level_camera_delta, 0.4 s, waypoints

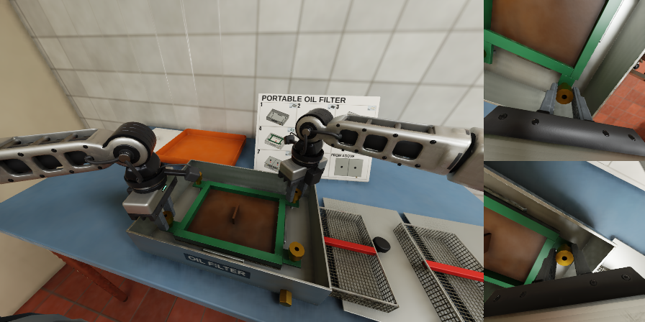R 151 344 316, 0 100 0, 89 0 46, 29. L -183 343 238, 0 100 0, -7 0 -100, 27. Base. Head 19 36. Camera 409, 0 58 81, 100 0 0

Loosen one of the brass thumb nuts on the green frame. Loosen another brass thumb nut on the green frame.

R500501500500512500490 L500501500500512500473 B500500500
